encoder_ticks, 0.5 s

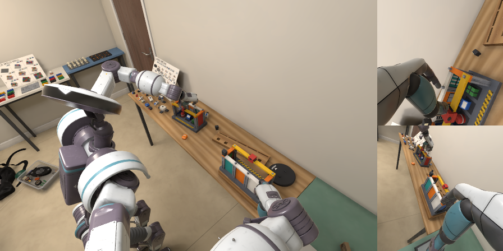R joints 71 122 -50 116 141 -56 -57, 430 -568 344, 0 0 -100, 71 70 0, 119, tips 21 -14 152, 30 130 154, 6 130 154. L joints 128 53 -110 120 43 -76 51, 732 257 205, 14 47 -87, -97 26 -1, 26, tips 22 -26 153, 22 -90 154, 8 -54 92. Torso joints 447. Camera 105 -689 1065, 39 62 -68, 78 -61 -11
2856,3435,1482,3364,3647,1411,1405,119,21,-14,152,30,130,154,6,130,154,3509,2655,797,3408,2542,1182,2632,26,22,-26,153,22,-90,154,8,-54,92,447

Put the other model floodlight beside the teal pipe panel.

2857,3436,1483,3364,3647,1411,1405,119,21,-14,152,30,130,154,6,130,155,3523,2661,801,3348,2685,1391,2377,25,22,-26,153,22,-90,155,8,-55,93,446
